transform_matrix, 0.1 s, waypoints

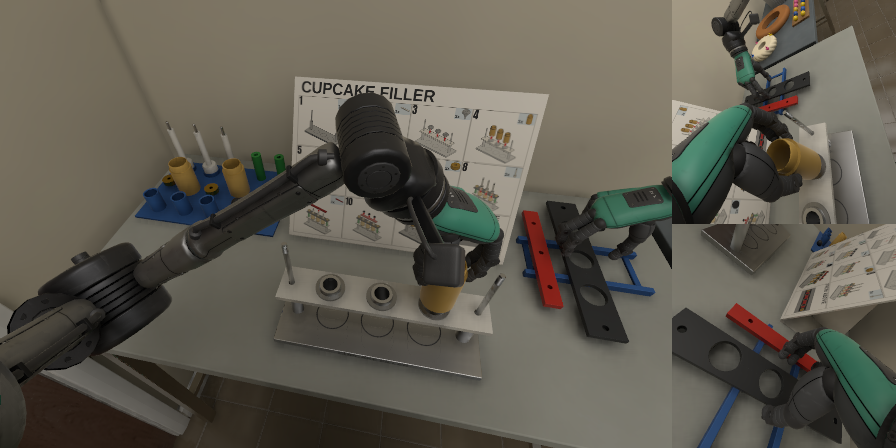R 549 -357 850, -1 0 -100, 2 100 0, 64, tips 15 7 125, 24 86 126, 6 86 125, -10 40 66, -22 39 59. L 365 -73 981, 1 -1 -100, -41 91 -1, 40, tips 15 -17 124, 24 -72 125, 6 -72 125, -10 -43 56, -22 -42 51. Base. Head 11 43. Camera 124 15 1320, 65 14 -75, 19 -98 -2
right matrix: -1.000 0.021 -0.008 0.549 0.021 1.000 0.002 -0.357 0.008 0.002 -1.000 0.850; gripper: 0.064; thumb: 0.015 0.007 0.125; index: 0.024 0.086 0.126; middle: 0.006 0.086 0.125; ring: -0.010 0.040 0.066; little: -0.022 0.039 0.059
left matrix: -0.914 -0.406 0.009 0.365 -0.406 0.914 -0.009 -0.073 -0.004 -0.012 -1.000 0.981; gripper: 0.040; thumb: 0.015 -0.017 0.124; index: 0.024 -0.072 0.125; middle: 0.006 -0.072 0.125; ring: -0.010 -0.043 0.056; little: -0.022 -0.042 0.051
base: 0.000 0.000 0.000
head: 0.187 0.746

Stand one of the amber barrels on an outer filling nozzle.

right matrix: -1.000 0.021 -0.008 0.549 0.021 1.000 0.002 -0.357 0.008 0.001 -1.000 0.849; thumb: 0.016 0.007 0.125; middle: 0.006 0.086 0.126; little: -0.021 0.040 0.058
left matrix: -0.914 -0.406 0.009 0.365 -0.406 0.914 -0.015 -0.073 -0.002 -0.017 -1.000 0.974; gripper: 0.025; thumb: 0.016 -0.034 0.121; index: 0.023 -0.064 0.124; middle: 0.006 -0.066 0.123; ring: -0.010 -0.044 0.056; little: -0.021 -0.041 0.051
base: 0.000 -0.001 0.000
